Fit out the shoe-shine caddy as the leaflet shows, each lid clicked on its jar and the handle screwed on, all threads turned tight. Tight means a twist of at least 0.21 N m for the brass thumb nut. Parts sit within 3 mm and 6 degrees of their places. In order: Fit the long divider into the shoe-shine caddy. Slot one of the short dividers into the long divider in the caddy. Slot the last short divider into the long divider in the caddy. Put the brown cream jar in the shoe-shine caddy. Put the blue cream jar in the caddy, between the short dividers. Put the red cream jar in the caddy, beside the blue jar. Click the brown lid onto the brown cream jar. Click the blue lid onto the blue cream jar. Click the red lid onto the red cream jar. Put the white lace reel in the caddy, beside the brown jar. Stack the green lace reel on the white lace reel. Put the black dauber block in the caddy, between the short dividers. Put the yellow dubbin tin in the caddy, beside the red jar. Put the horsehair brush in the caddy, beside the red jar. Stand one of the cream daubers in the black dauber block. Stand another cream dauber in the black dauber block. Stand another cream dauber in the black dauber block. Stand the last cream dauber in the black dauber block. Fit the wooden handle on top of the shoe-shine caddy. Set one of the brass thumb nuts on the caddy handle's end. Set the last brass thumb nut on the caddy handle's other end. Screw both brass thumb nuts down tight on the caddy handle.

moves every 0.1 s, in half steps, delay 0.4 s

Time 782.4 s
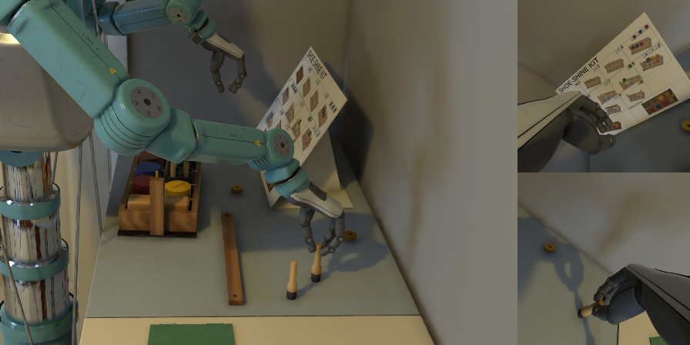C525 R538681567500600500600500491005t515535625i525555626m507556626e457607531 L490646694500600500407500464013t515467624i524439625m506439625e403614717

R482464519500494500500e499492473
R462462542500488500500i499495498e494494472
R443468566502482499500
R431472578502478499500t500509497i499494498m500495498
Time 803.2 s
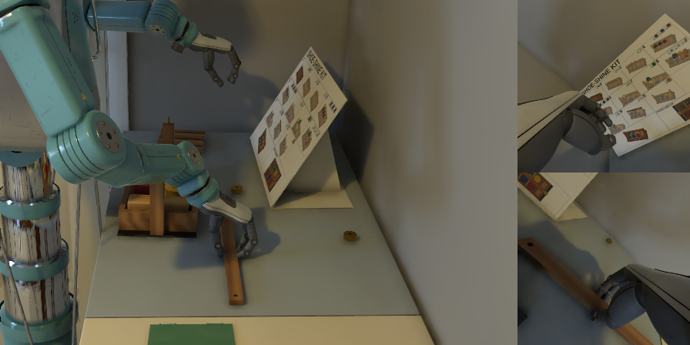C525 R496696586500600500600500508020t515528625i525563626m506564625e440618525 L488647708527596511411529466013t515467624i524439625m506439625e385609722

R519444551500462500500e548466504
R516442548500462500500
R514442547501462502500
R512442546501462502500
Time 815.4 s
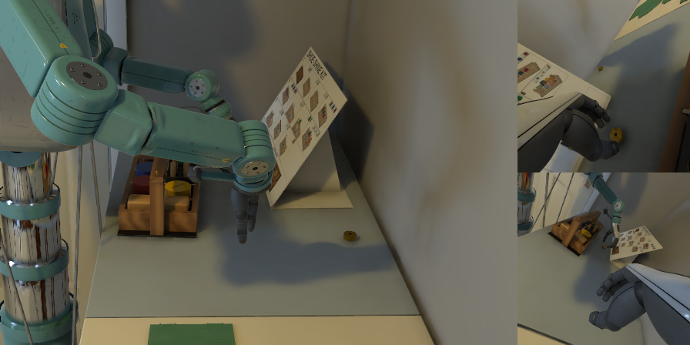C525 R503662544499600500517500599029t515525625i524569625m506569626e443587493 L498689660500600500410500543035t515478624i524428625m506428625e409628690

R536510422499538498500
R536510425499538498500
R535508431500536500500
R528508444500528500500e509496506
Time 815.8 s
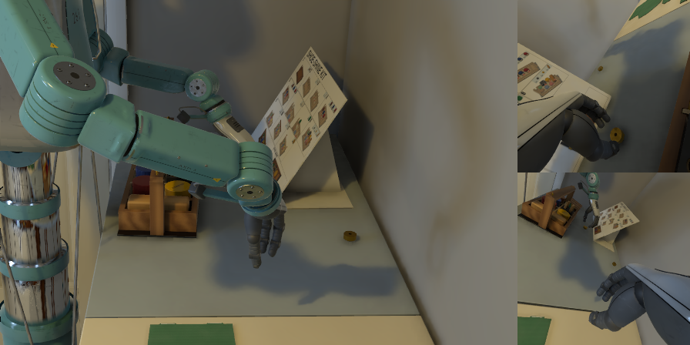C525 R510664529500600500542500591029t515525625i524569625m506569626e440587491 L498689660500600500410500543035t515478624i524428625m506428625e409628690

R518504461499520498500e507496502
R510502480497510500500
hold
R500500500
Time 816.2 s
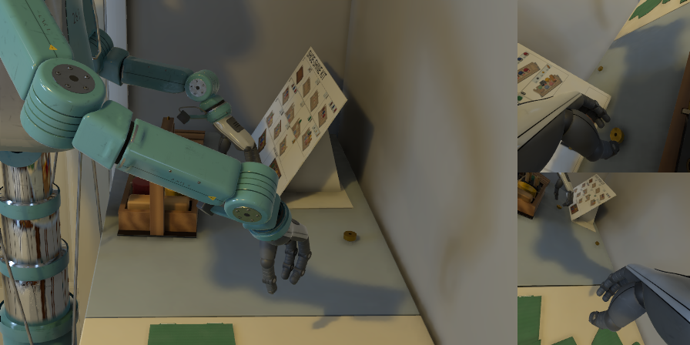C525 R518666512500600501567499574029t515525625i524569625m506569626e440588491 L498689660500600500410500543035t515478624i524428625m506428625e409628690

hold
L502502499
L502516499
L502530499
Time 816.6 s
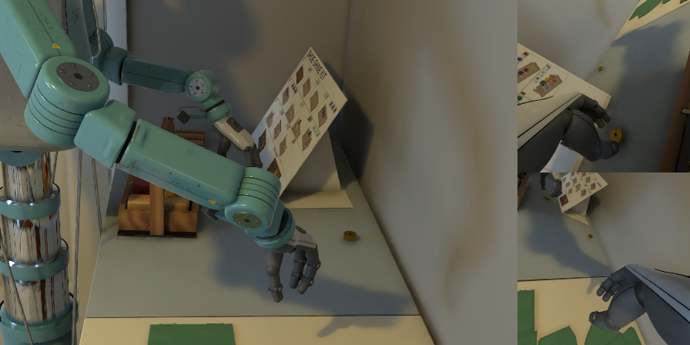C525 R520667508500600500572500570029t515525625i524569625m506569626e441587492 L498689660500600500410500543035t515478624i524428625m506428625e409627690

L502534499
L502530499
L500518500
hold
hold
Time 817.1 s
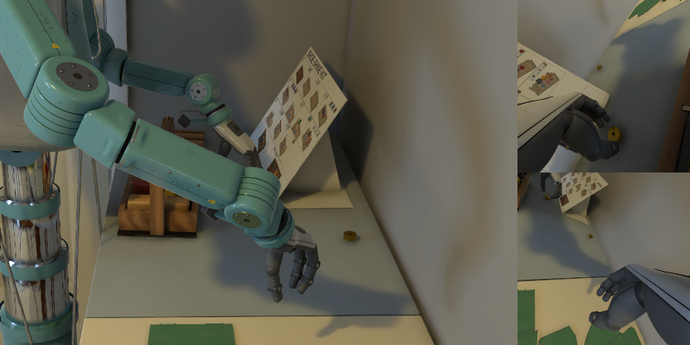C525 R520667508500600500572500570029t515525625i524569625m506569626e441587492 L498692660500600500410500543035t515478624i524428625m506428625e410627689

Lt500497500i500502500m500502500
Lt500495500i500504500m500504500
Li500504500
Lt500496500i500504500m500504500
Lt500497500i500504500m500504500
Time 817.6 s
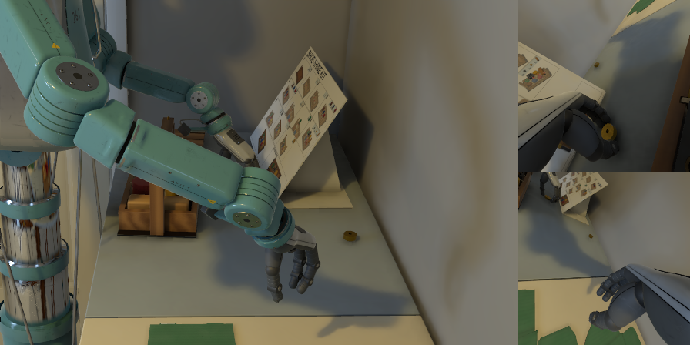C525 R520667508500600500571500570029t515525625i524569625m506569626e441587492 L498696660500600500410500543035t515478624i524428625m506428625e411628688

Lt500496500i500504500m500504500
Lt500496500i500504500m500504500
Lt500501500i500499500m500501500
Lt501495498i499502499m500502499
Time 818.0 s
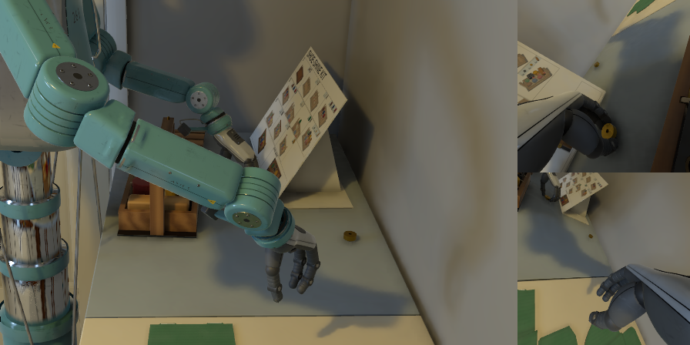C525 R520667508500600500572500570029t515525625i524569625m506569626e441587492 L498696660500600500410500543026t515474624i524432625m506432625e411628688

Lt501489497i499505498m500504498
L498496501
L492476503
L483454508i499505499
L463438518e455500527
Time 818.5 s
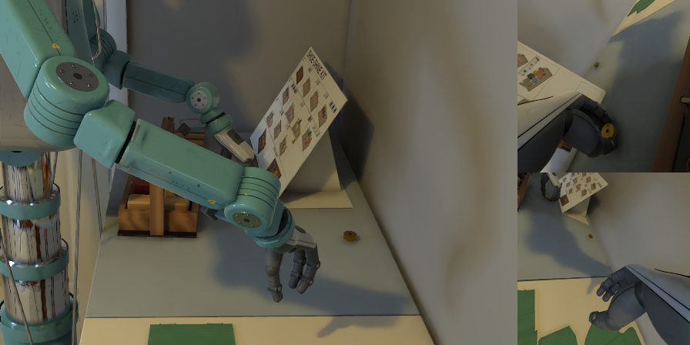C525 R520667508500600500571500570029t515525625i524569625m506569626e441587492 L498696660500600500410500543022t515472624i524434625m506435625e411628688

L446428528t500490498i499506499e441496538
L435426534t500489497i499507498m500505498e434490545
L434426535t501487496i499508498
L432426537m500506498
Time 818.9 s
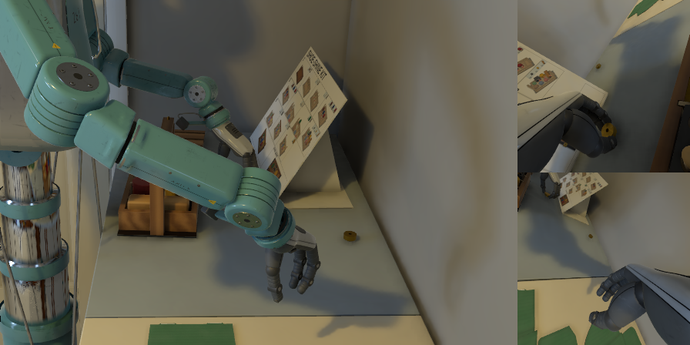C525 R520667508500600500571500570029t515525625i524569625m506569626e441587492 L497693660500600500410500543020t515471624i524435625m506436625e408628690

L432424537t501487496
L432426537
L432430537
L426444539e432454542
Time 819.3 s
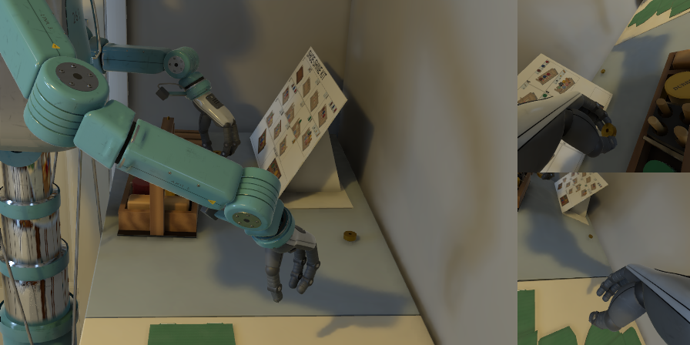C525 R520667508500600500571500570029t515525625i524569625m506569626e441588492 L484675667501600501410500543020t515470624i523435625m506436625e394626699

L425462540e425450534
L440490533e437460520
L463512521
L483514511t501490497i499507498m500505498
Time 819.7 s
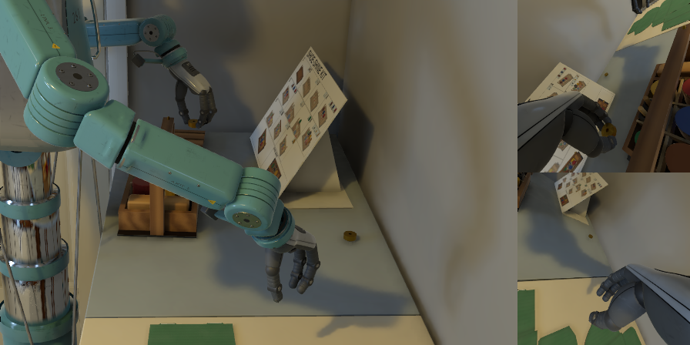C525 R520667508500600500571500570029t515525625i524569625m506569626e441587492 L471661674501600501410500543019t515470624i524435625m506436625e381618710

Lt501492498i500506499m500503499
hold
hold
L498506501i499505498
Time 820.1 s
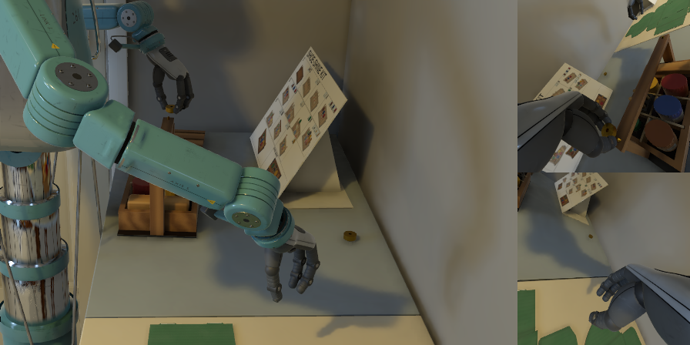C525 R520667508500600500572500570029t515525625i524569625m506569626e441588492 L457656682500600500410500543019t515470624i524435625m506436625e367610715

L497512502
L497512502
L498510501
L500506500
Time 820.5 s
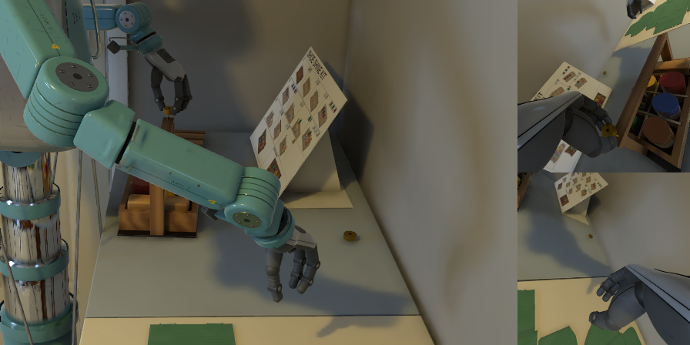C525 R520667508500600500572500570029t515525625i524569625m506569626e441588492 L456657682500600500410500543020t515470624i524435626m506436625e367609715

L500504500
L500502500t501490498i499506499m500504499
Lt500491498i499505499
hold
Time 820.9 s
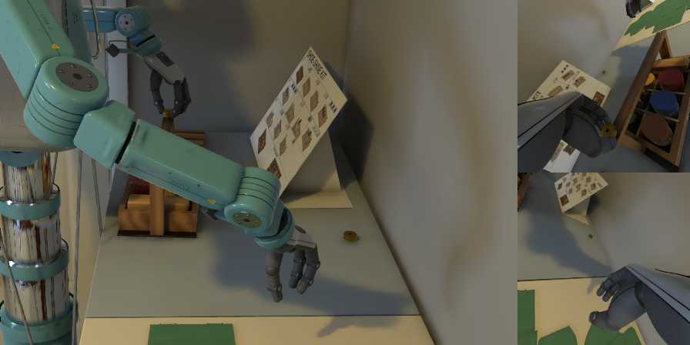C525 R520667508500600500572500570029t515525625i524569625m506569626e441588492 L456659683500600500410500543020t515471624i524435625m506436625e366609715

Lt501490497i499506498m500504498
L500502500t501492498i499505499m500503499
Lt500497500i500501500m500501500
Lt500501500i500499500m500499500
Lt500501500i500499500m500498500
Lt500502500i500498500m500498500
hold
R502498503500502500500t500498500i500502500m500502500 L500496500m500499500
R509494521t500497500i500503500m500503500 L500478500m500499500
R516490543500504500500 L502460503499498498500t500501500m500499500
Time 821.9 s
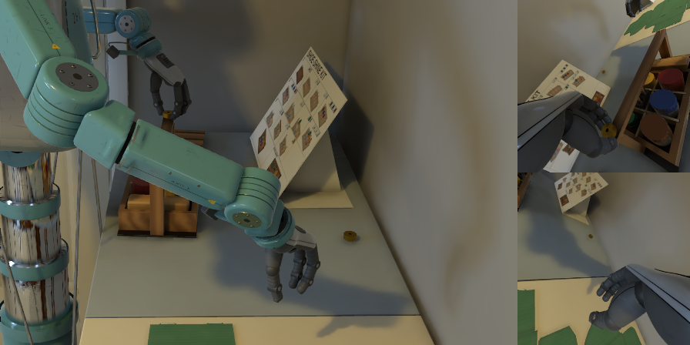C525 R520667508500600500572500570029t515525625i524569625m506569626e441588492 L456660683500600500410500543023t515472624i524434625m506435625e366610714

R525486569500508500500 L508460511497490500500m500499500
R532482589500510500500 L516470521498482501500
R536478596502508499500 L522482529501472502500
R536478596502508499500e538492526 L525488536500466500500
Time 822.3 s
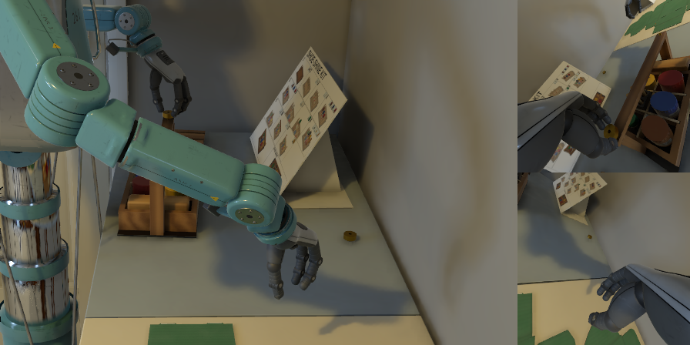C525 R521666511500600500572500569034t515523625i524571625m506571626e441587492 L456657683500600500410500543025t515473624i524432625m506433625e366609715

R536478596500510500500 L526490538500464500500
R536478596500510500500 L528492539502464499500
R534480597500510500500 L529492538502464499500
R534478595500510500500 L529492538501464502500
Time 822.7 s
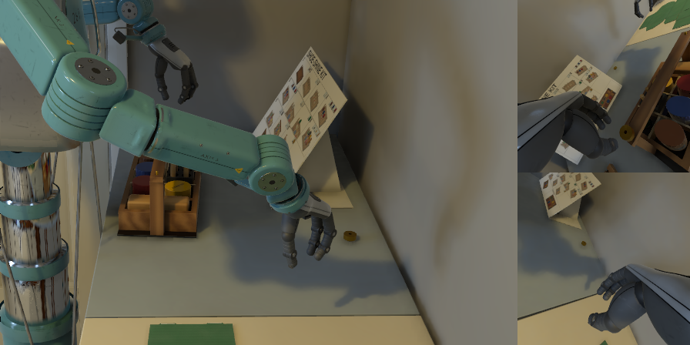C525 R528662529500600500577500564035t515522625i524572625m506572626e446587495 L459651688500600500404500528026t515474624i524432625m506432625e367610715

R534478595500510500500 L528492539501464502500
R536478596500510500500 L526492538500464500500
R533480593500510500500 L526492538500464500500
R531480587502508499500e539496564 L527492535502466499500
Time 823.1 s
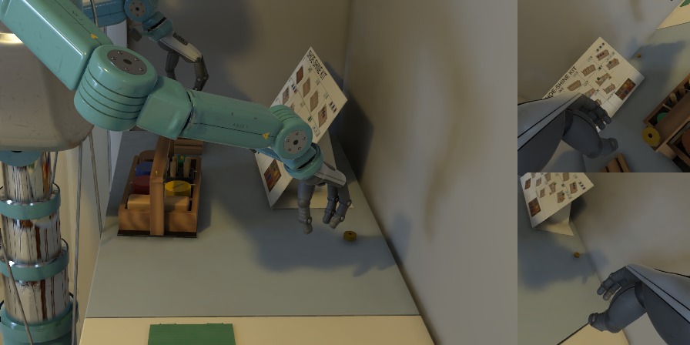C525 R535657550500600500581500559035t515522625i524572625m506572626e455586503 L465649696500600500400500501027t515474624i524432625m506432625e371615710

R527484568502506499500 L521494527502474499500
R517490545499504498500 L513496517501482502500
R507496522
L501498502
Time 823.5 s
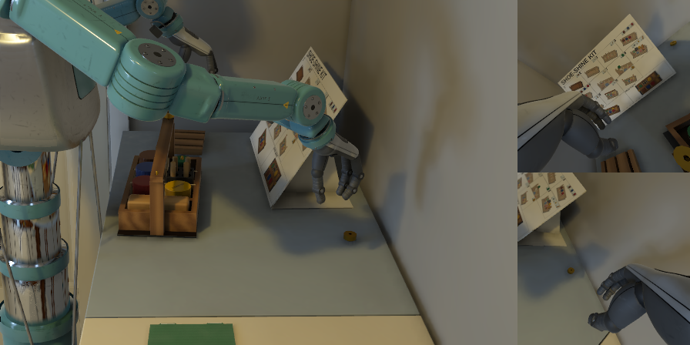C525 R543653570500600500585500553035t515522625i524572625m506572626e464587516 L471647704500600499403500475027t515474624i524432625m506432625e378620706

hold
L500500500
L500502500
R500508500e498516501 L500508500e500512493
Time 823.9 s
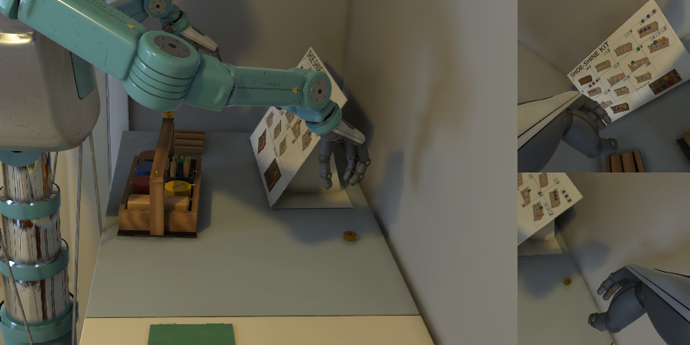C525 R546651579500600500586500551035t515522625i524572625m506572626e469586524 L474647707499600500407499464027t515474624i524432625m506432625e382622705

R500520500e494540502 L500522500e500524493
R500536500e494558502 L500534500e501536494
R500548500e495566504 L500546500e499542496
R500554500e495568506 L500552500e498544494
R500548500500500500500e497562502 L500548500e499542496
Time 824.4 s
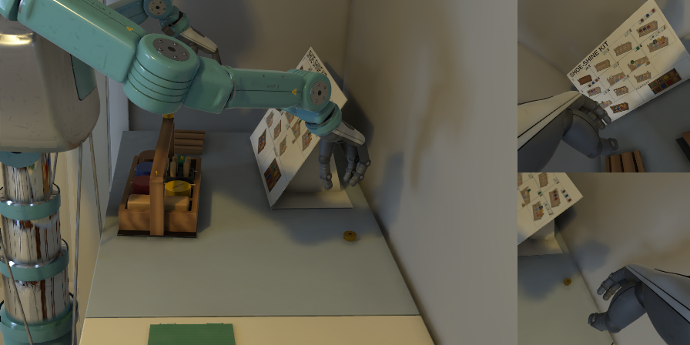C525 R546652579501600500586500551035t515522625i524572625m506572626e468587524 L473648707499600500407499464027t515474624i524432625m506432625e382622704

R500544500e498558501 L500544500e500542497
R500544500e498556501 L500542500e500542497
R500540500e500552500 L500538500e502540499
R500538500e502552499 L500538500e500540500
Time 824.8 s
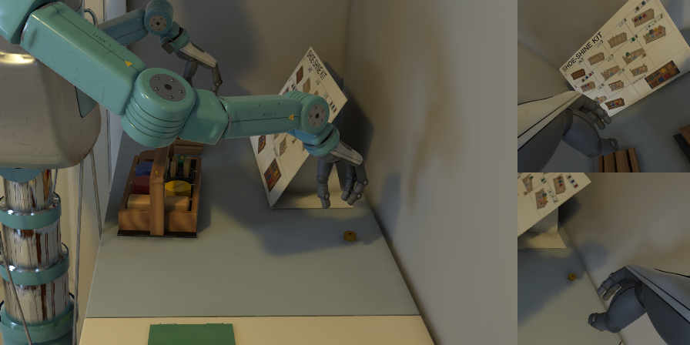C525 R546662578500600500586500551035t515522625i524572625m506572626e467600525 L473658707499600500407499464027t515474624i524432625m506432625e382631703

R500540500e500554500 L500542500e500540500
R500540500e500554500 L500542500e502540499
R500540500e500554500 L500540500e500540497
R500540500e500554500 L500538500e500540497
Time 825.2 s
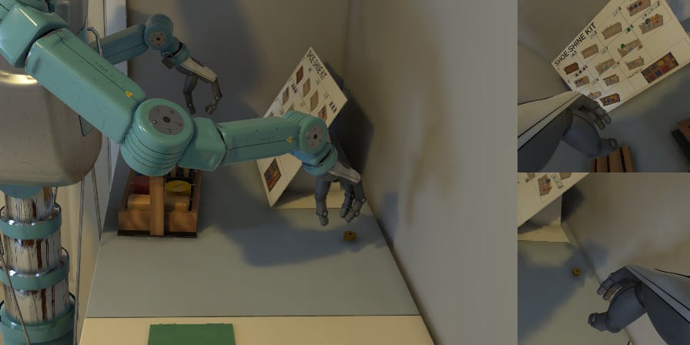C525 R546672579500600500586500551035t515522625i524572625m506572626e467612525 L474667707499600500407499464027t515474624i524432625m506432625e382640702

R500536500e500554500 L500536500e502540499
R500526500e500554497 L500530500e504540502
R500514500e500542500 L500516500e504528502
Re497520502
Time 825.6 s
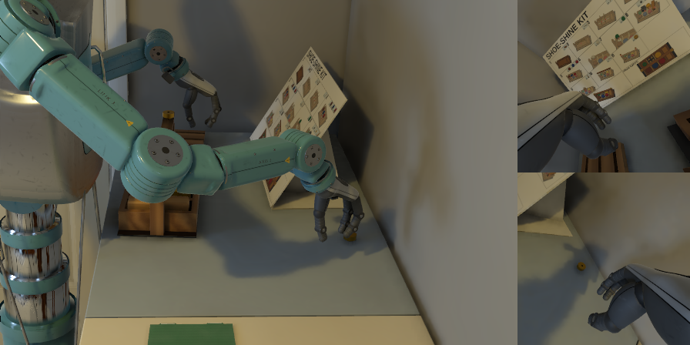C525 R546680578500600500586500551035t515522625i524572625m506572626e466624525 L474676707499600500407499464027t515474624i524432625m506432625e382648702

hold
hold
hold
hold
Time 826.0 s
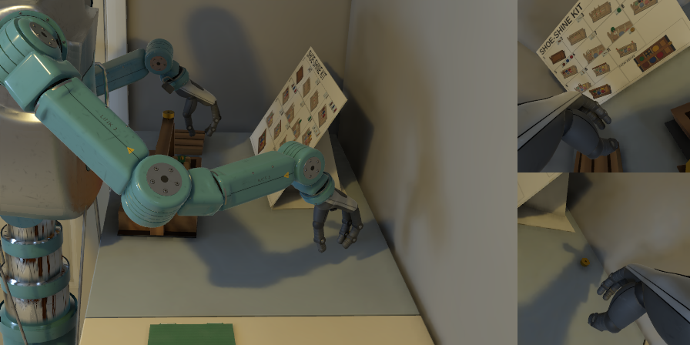C525 R546685578500600500586500551035t515522625i524572625m506572626e466635524 L474681707499600500407500464027t515474624i524432625m506432625e382656702

R510504523500502500500
R519506548500506500500
R531506574500508500500
R540508588500508500500
